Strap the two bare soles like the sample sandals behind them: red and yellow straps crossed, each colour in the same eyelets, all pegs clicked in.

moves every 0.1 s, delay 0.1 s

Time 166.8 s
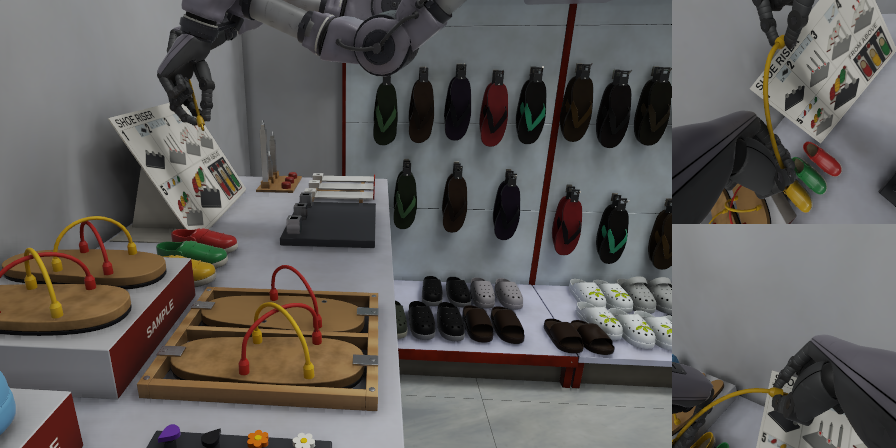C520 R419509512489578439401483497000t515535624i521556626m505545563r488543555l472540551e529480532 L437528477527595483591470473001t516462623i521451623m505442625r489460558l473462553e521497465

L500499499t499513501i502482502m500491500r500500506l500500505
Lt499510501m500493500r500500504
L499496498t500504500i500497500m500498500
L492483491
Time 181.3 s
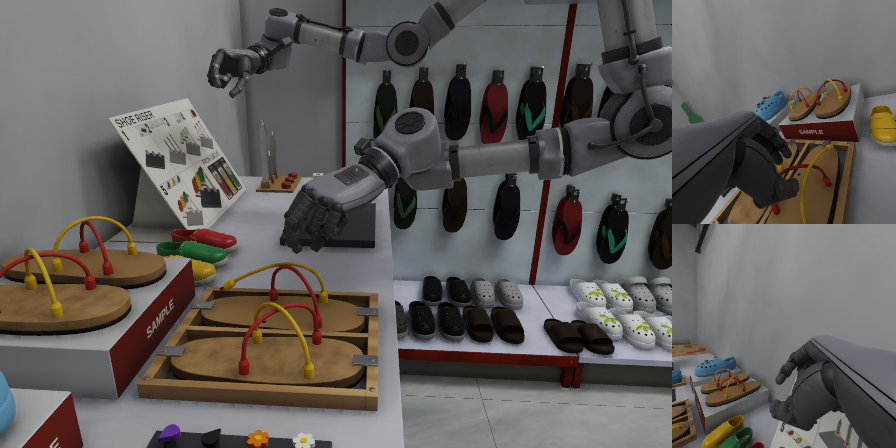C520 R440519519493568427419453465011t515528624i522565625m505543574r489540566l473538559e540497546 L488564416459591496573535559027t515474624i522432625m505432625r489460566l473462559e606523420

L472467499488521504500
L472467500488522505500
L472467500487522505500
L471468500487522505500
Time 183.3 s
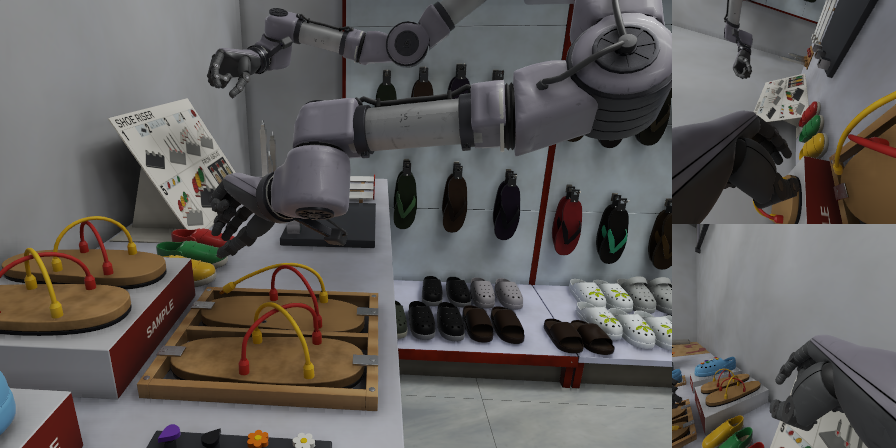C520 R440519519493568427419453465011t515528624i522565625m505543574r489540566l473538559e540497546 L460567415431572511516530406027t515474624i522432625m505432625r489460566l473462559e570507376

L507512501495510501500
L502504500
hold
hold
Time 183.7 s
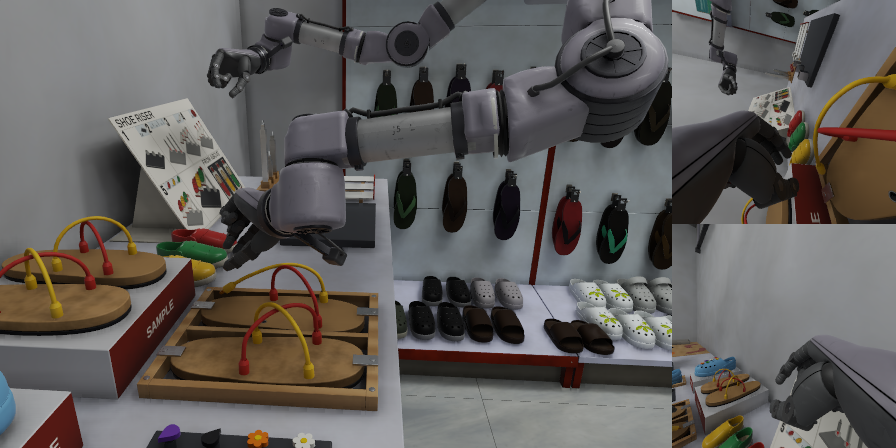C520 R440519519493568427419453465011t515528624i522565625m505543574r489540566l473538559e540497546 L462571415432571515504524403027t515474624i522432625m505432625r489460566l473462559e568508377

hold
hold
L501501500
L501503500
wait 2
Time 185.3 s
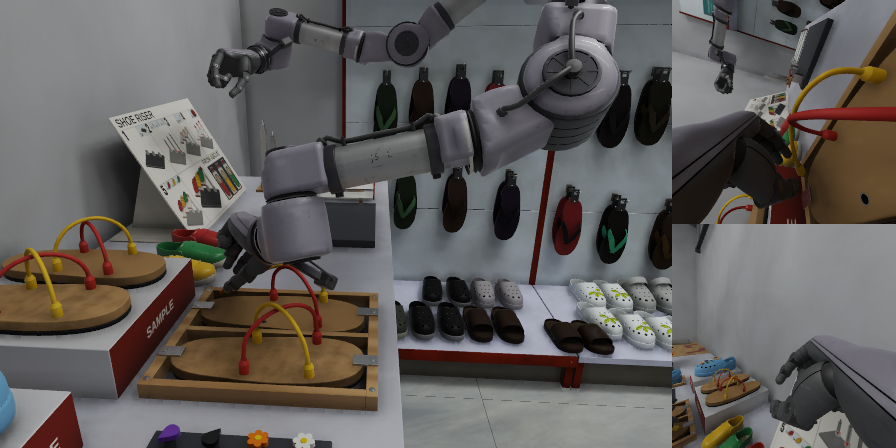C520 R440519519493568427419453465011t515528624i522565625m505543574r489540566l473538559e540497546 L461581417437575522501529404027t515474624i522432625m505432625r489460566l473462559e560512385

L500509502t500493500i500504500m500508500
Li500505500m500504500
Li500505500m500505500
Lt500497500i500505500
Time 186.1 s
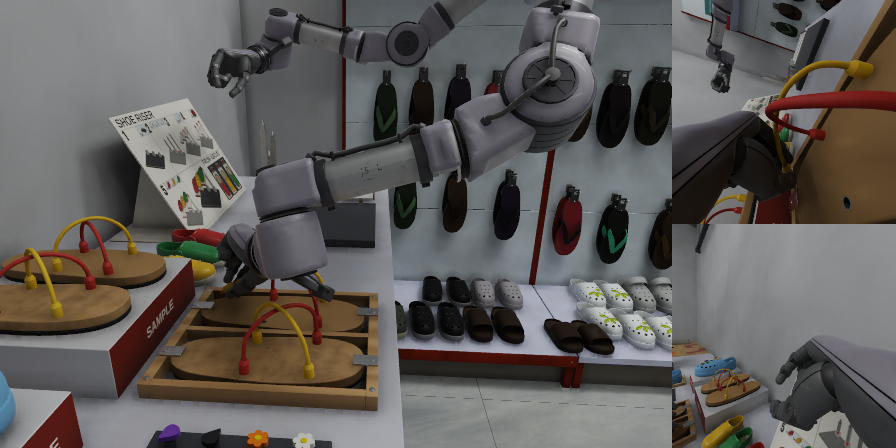C520 R440519519493568427419453465011t515528624i522565625m505543574r489540566l473538559e540497546 L461585418439576523501530405010t515465624i522441625m505441625r489460566l473462559e557513388

Lt500502500l500500501
Li500505500m500505500r500499500
Lt501495499i500502499m500501499l500500499
Lt502483495i500505498m500505497r500499498l500500498
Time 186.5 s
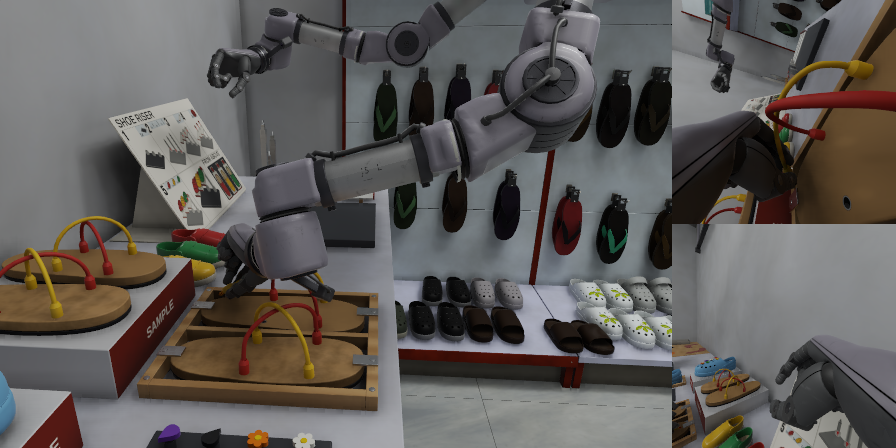C520 R440519519493568427419453465011t515528624i522565625m505543574r489540566l473538559e540497546 L461585418439576523501530405008t515467624i521444625m505444625r489460566l473462560e557513388

Lt503473490i499509496m500509495r500500497l500500497
Li499511495m500510495r500500497
Lt502479491i499512495m500511494r500500497l500500498
Lr500500497l500500498
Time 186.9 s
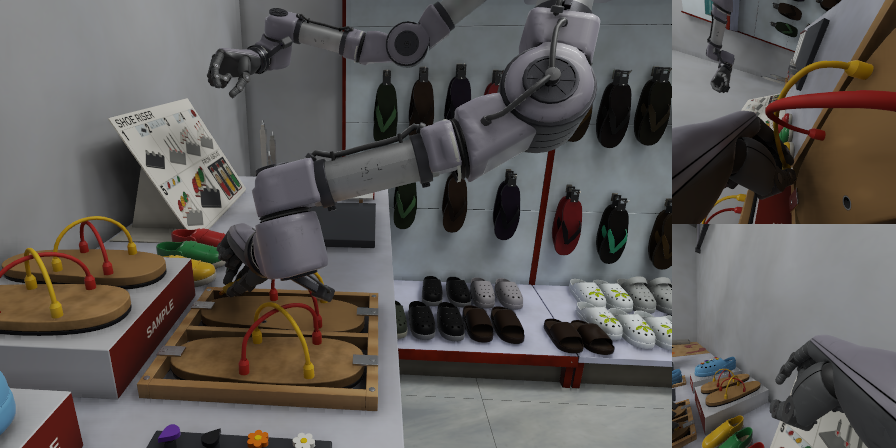C520 R440519519493568427419453465011t515528624i522565625m505543574r489540566l473538559e540497546 L461585418439576523501530405003t516462624i521444625m505444625r489460563l473462557e557513388

Lt501484494i499510497m500509496r500500497l500500498
Li499510496r500500497l500500498
Lt501483494r500499497l500499498
Lr500499497l500499498
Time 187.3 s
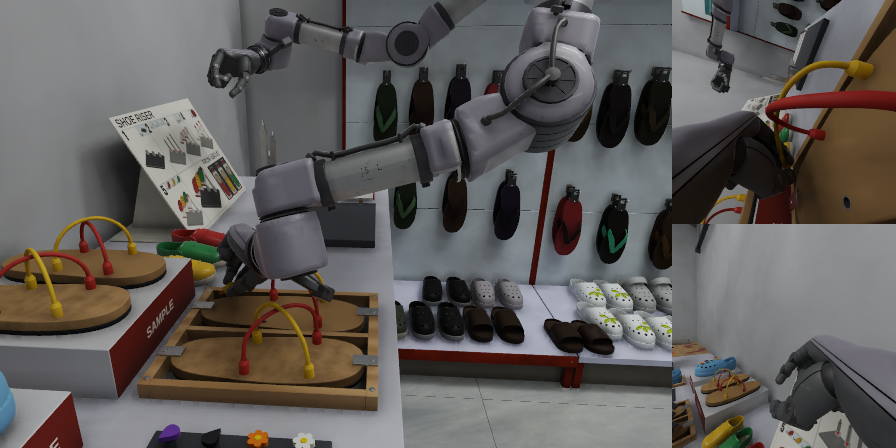C520 R440519519493568427419453465011t515528624i522565625m505543574r489540566l473538559e540497546 L461585418439576523501530405004t515463624i521444625m505444625r489459559l473462555e557513388

hold
L500500500501500499500t502482493i499509497r500499499l500499498
L500496499502497495500
L500491498503494490500
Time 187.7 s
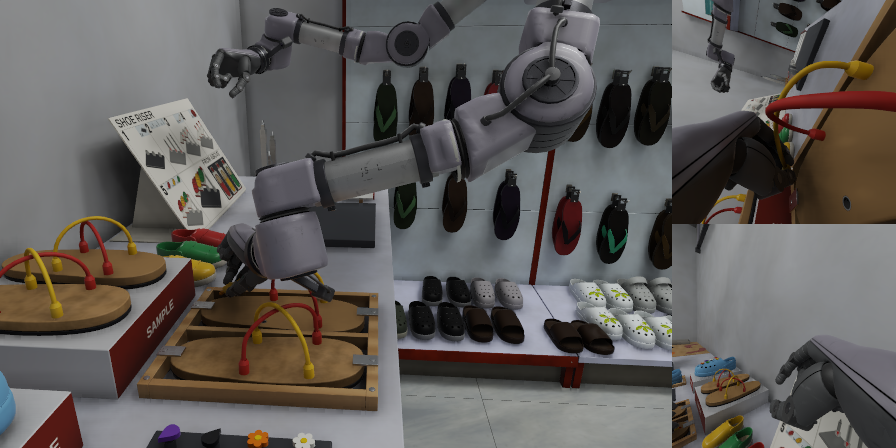C520 R440519519493568427419453465011t515528624i522565625m505543574r489540566l473538559e540497546 L461585418439576524501531405004t515463624i521445625m505444625r488458557l473461552e557513388

L503487495504491485500
L505485492505489482500
L507485488505488481500
L509487486505488480500
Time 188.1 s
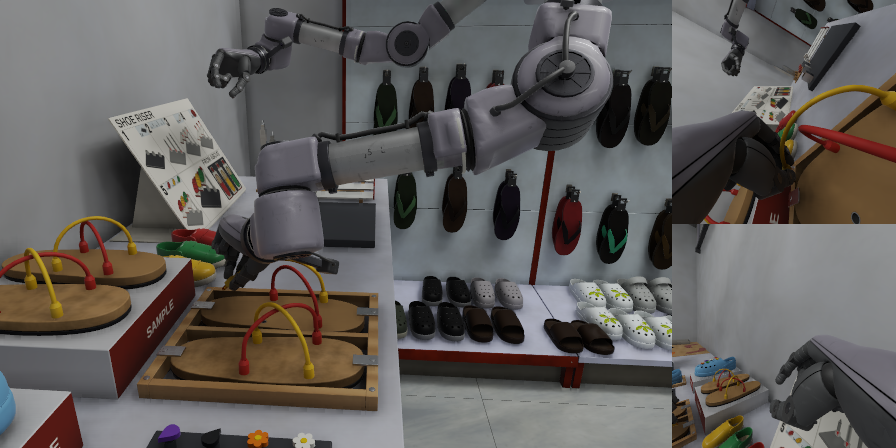C520 R440519519493568427419453465011t515528624i522565625m505543574r489540566l473538559e540497546 L463580415453586522520534408004t515463624i521444625m505444625r488458556l472461551e560511384

L509491485505488481500
L509493485506488481500
L510497484506488480500
L510502484506488480500
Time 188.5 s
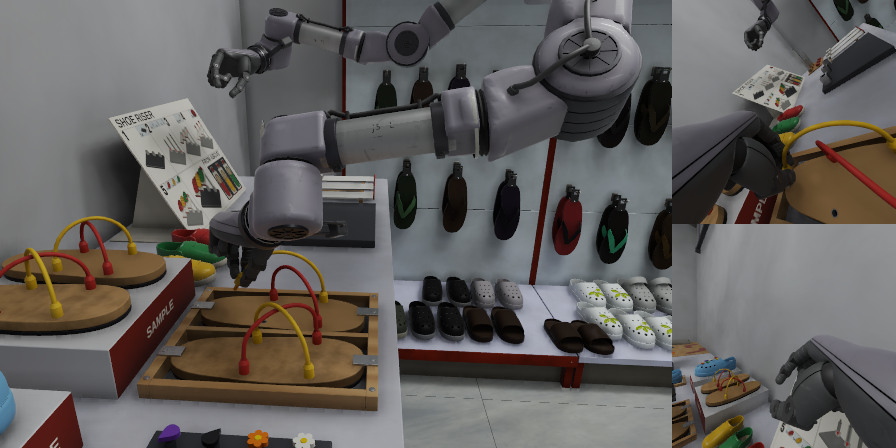C520 R440519519493568427419453465011t515528624i522565625m505543574r489540566l473538559e540497546 L467576409476594522545531417004t515463624i521444625m505444625r488458556l472461551e562507378

L507509488506488480500
L503514492505488481500
L500514496504489483500
L500509498503491486500t502481493i499510496m500510495r500499499l500499499
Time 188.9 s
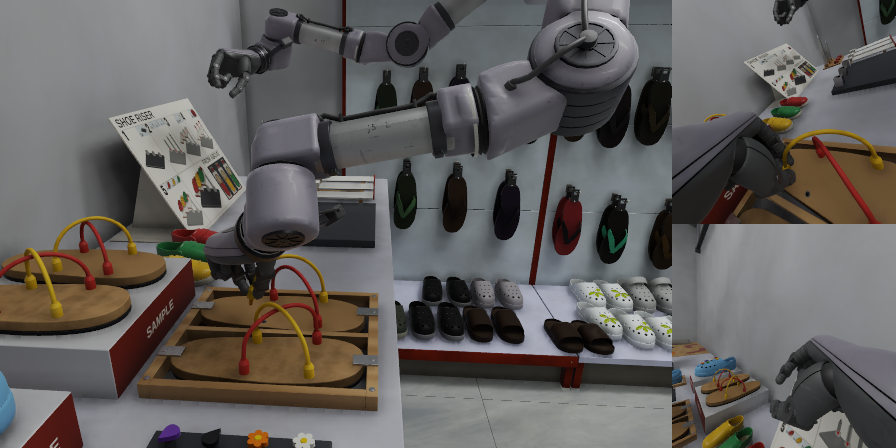C520 R440519519493568427419453465011t515528624i522565625m505543574r489540566l473538559e540497546 L471579404500596528567521429004t515463624i521444625m505444625r488458556l472461551e560507378

L500504499502495492500
L500502500
hold
hold
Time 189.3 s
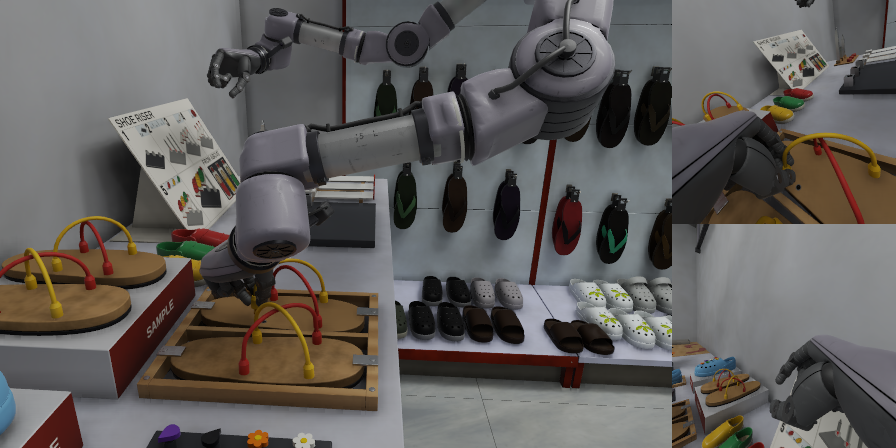C520 R440519519493568427419453465011t515528624i522565625m505543574r489540566l473538559e540497546 L472582404510594532575514436004t515463624i521444625m505444625r488457555l472460550e557508381

hold
L505502497505500498500
L510504495509500497500
L507504495
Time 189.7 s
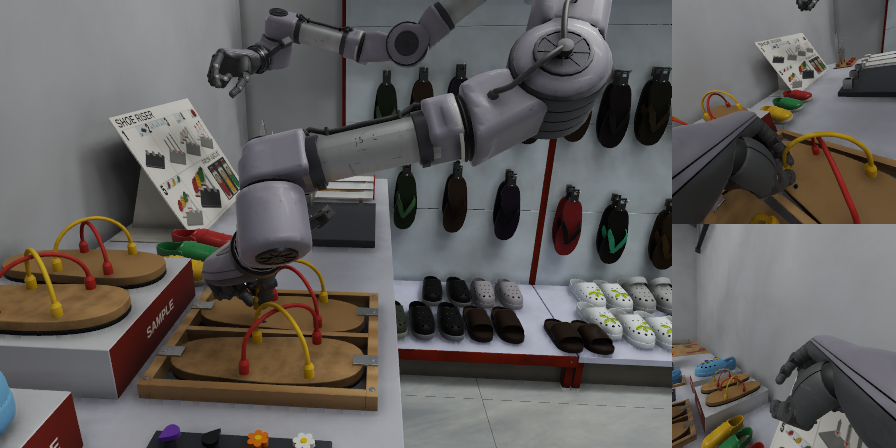C520 R440519519493568427419453465011t515528624i522565625m505543574r489540566l473538559e540497546 L473583403511592537576516437004t515463624i521444625m505444625r488457555l472460550e556508381

L503505498502500500500
L500505501
L500505501
L500505500
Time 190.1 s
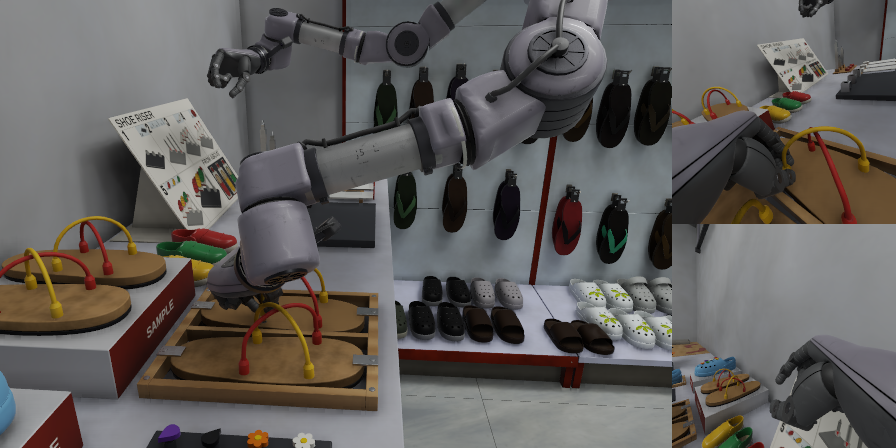C520 R440519519493568427419453465011t515528624i522565625m505543574r489540566l473538559e540497546 L474585403511591540576518437004t515463624i521444625m505444625r488457555l472460550e555507381

L501505500500500499500
L501503500
Lt502479491i499512495m500511494
L501502500500500500500t503476489i499513494m500512493
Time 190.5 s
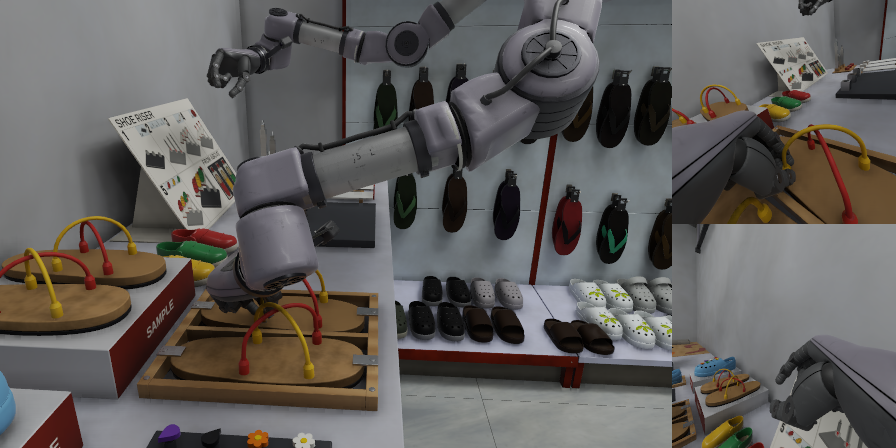C520 R440519519493568427419453465011t515528624i522565625m505543574r489540566l473538559e540497546 L474586403512591540576518437004t515463624i521444625m505444625r488457555l472460550e554508382

Lt503475489i499514494m500513493
hold
Lt503473487i499515493m500515492
L502502500t504471486i499516493m500516492
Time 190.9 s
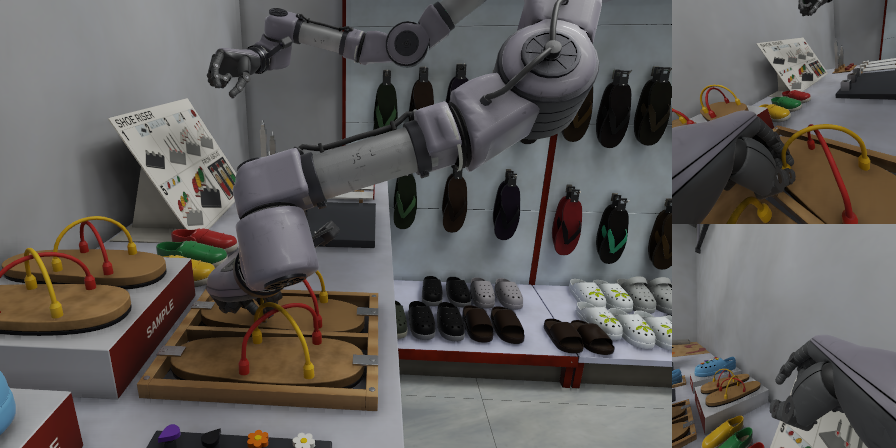C520 R440519519493568427419453465011t515528624i522565625m505543574r489540566l473538559e540497546 L474586403512591540576518437003t515462624i521445625m505444625r488457555l472460550e554508382

L502504500i499517492
L503506500t504469485
L505508501500500499500m500517491
L506510501
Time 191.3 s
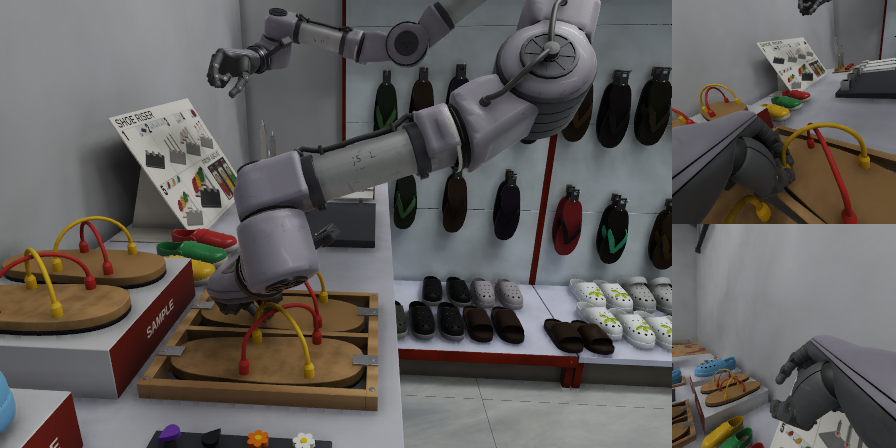C520 R440519519493567427419453465011t515528624i522565625m505543574r489540566l473538559e540497546 L475586403512591540576518437002t515462623i521445625m505444625r488457555l472460550e554508383

L507512502
L508513502500500498500
L508512503
L508512503
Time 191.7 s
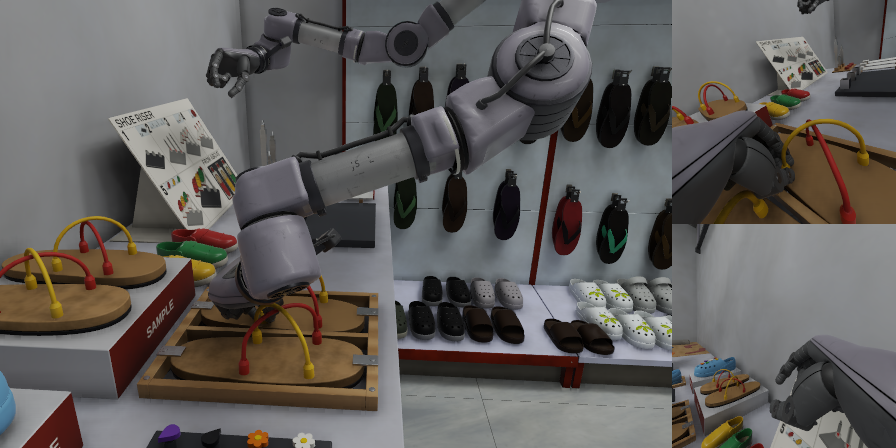C520 R439518518493567426419453465011t515528624i522565625m505543574r489540566l473538559e540497546 L475588403512590541576518437002t515462623i521445625m505443625r488457555l472460550e553509384

hold
hold
hold
L505505502499500499500
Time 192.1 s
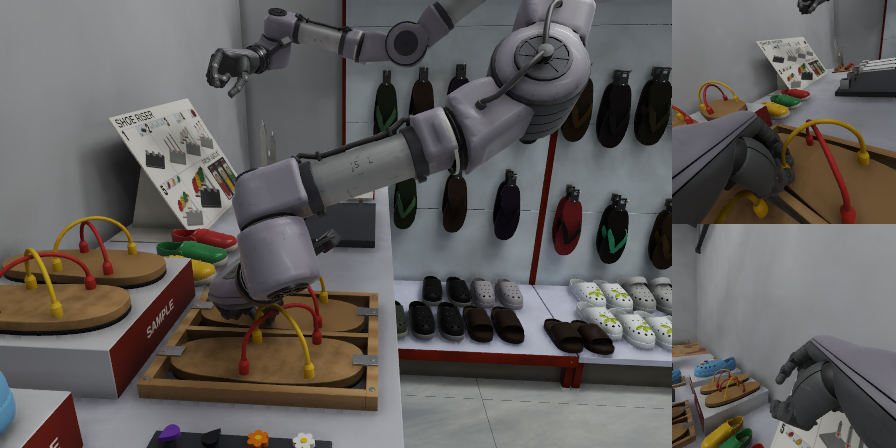C520 R439518518493567426419453465011t515528624i522565625m505543574r489540566l473538559e540497546 L475588403512590541576518437002t515462623i521445625m505443625r488457555l472460550e553509384

L502499501499500500500
L500497500
L498496499
L497495499
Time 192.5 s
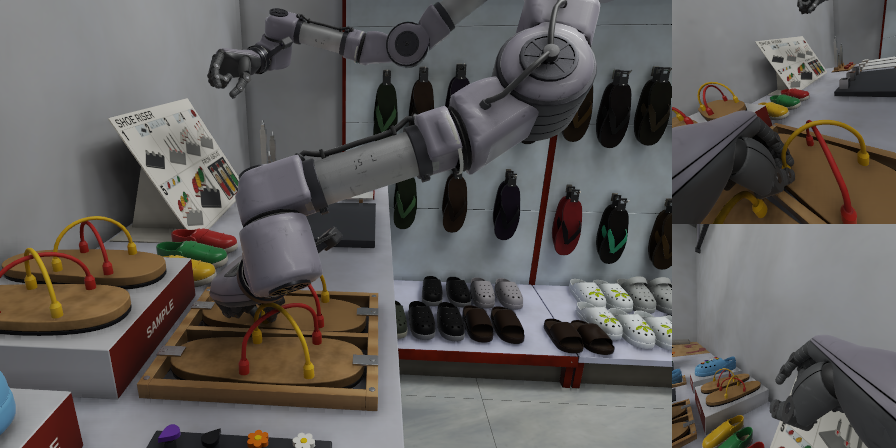C520 R440519519493568427419453465011t515528624i522565625m505543574r489540566l473538559e540497546 L475587403512591540576518437002t514462623i521445625m505444625r488457555l472460550e554509383

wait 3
L499498499t504472487i499514494m500515492r500501501l500500501
Lt502489495i500501498m500503497r500502504l500501504
L500498499500500499500t501509500i501487500m500489499r500501505l500500506
L499497498t501517501i501484500m500484500r500503507l501502507
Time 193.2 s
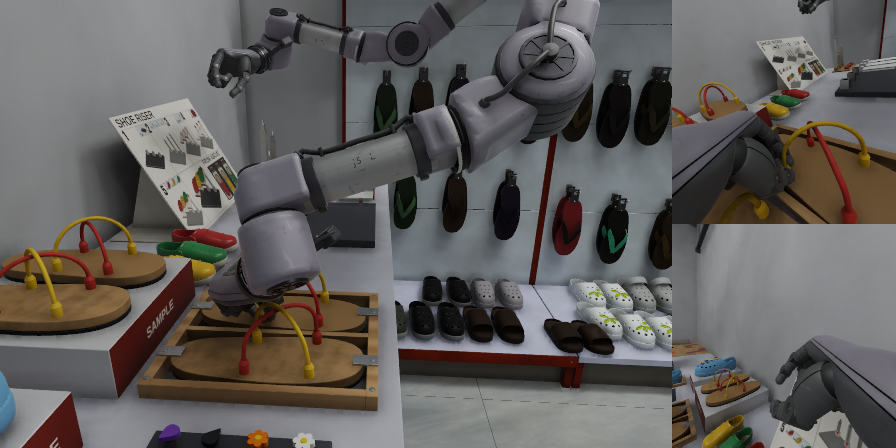C520 R440519519493568427419453465011t515528624i522565625m505543574r489540566l473538559e540497546 L475587403512591540576518437003t514462623i521444625m505443625r488458557l472460552e553508383

L496490493t500519501i502484501m500484501r500502507
L495482488t500511501i501492501m500493501r500501505l500502503
L500468489t500503500i500498500
L508456494t500499500m500501500
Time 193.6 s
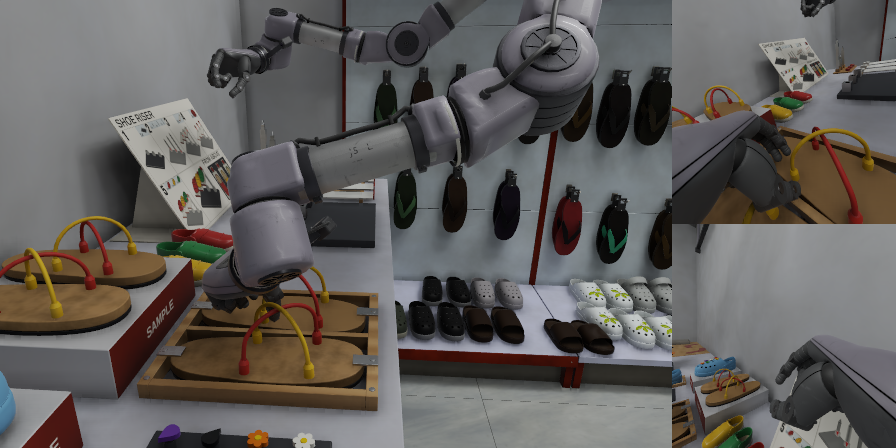C520 R440519519493568427419453465011t515528624i522565625m505543574r489540566l473538559e540497546 L473582400513591540576517437038t515480624i523427625m505426625r489461565l473462559e553506380

L516452501500500500500i500501500
L520452505
L522453498
L519458487
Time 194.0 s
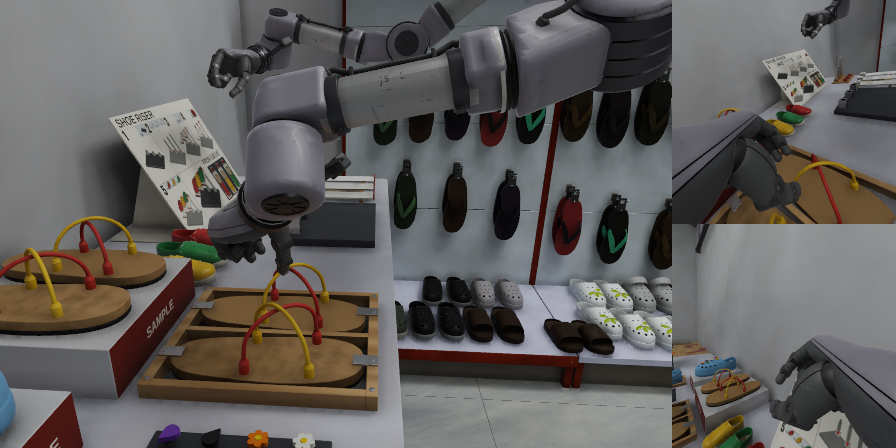C520 R440519519493568427419453465011t515528624i522565625m505543574r489540566l473538559e540497546 L479562399512591539576517437037t515479624i523427625m505427625r489460566l473463560e564491363

L511472480
L504486480
L501495488
hold
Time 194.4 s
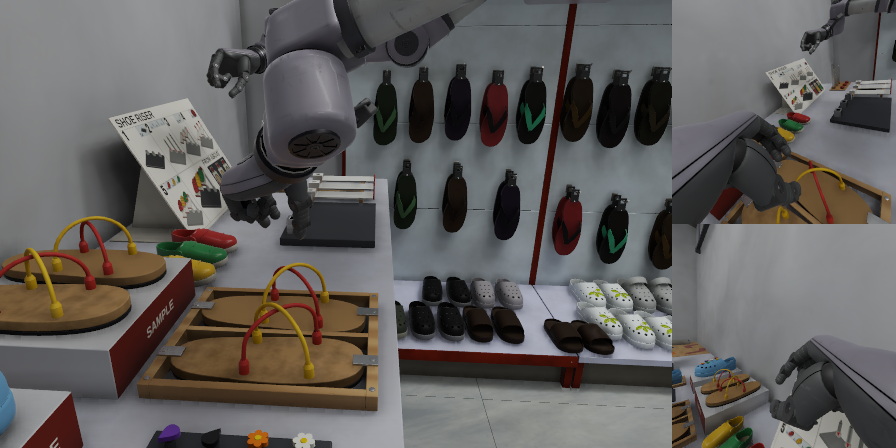C520 R440519518493567426419453465011t515528624i522565625m505543574r489540566l473538559e540497546 L484550393512591540576517437037t515479624i523428625m505427625r489460566l473463560e562466351

hold
hold
hold
hold
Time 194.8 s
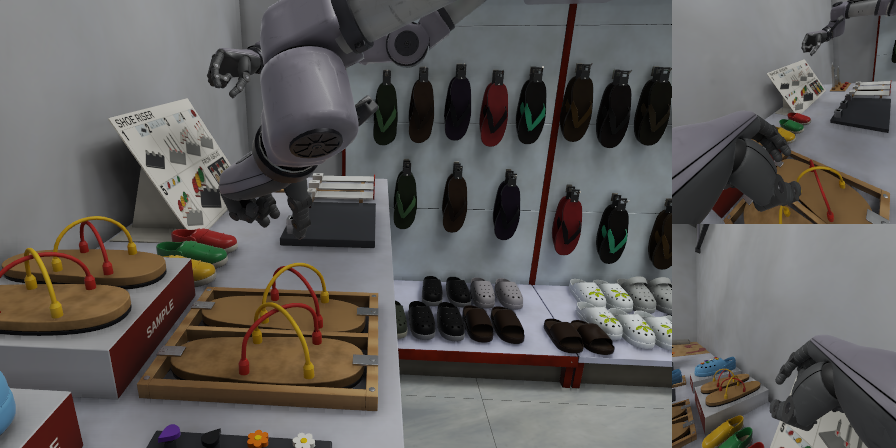C520 R440519519493568427419453465011t515528624i522565625m505543574r489540566l473538559e540497546 L484549392513591540576517437036t515479624i523428625m505427625r489460566l473463560e561466351

hold
hold
hold
hold
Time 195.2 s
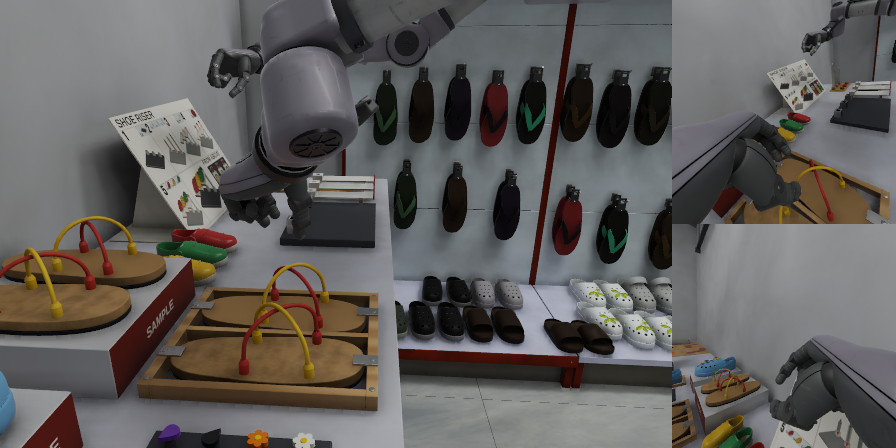C520 R440519519493568427419453465011t515528624i522565625m505543574r489540566l473538559e540497546 L484549392513591540576517437036t515479624i523428625m505427625r489460566l473463560e561466351

hold
hold
hold
hold
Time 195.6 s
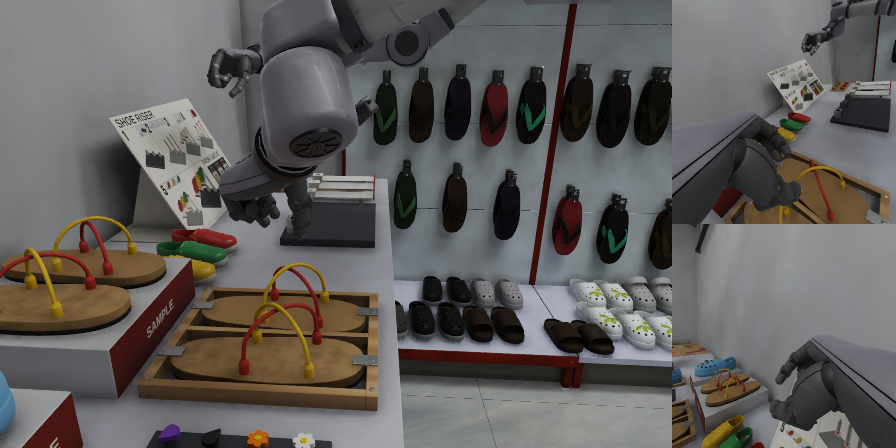C520 R440519519493568427419453465011t515528624i522565625m505543574r489540566l473538559e540497546 L484549392513591540576517437036t515479624i523428625m505427625r489460566l473463560e562466351

done
